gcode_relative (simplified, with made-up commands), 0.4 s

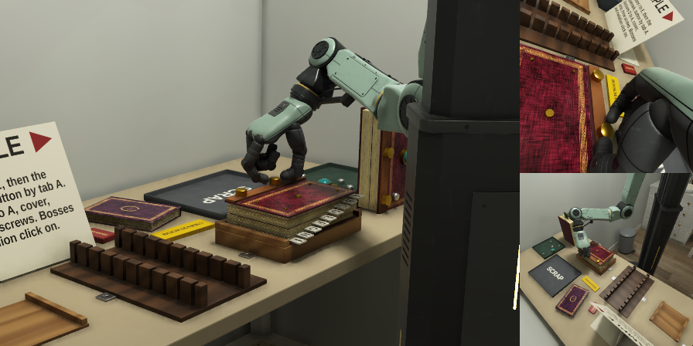R 418 285 91, 1 1 -100, -35 94 0, 12, tips 22 34 128, 23 78 130, 8 52 89, -13 48 80. Base. Camera -1185 339 535, 97 -2 -26, -1 -100 1

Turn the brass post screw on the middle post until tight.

G91 G1 X-0.6 Y-0.5 Z-0.1 A-0.1 B0.0 C0.2 S5.1
M100 (thumb) 0.1 4.9 0.0
M100 (index) 0.6 -3.6 -0.3
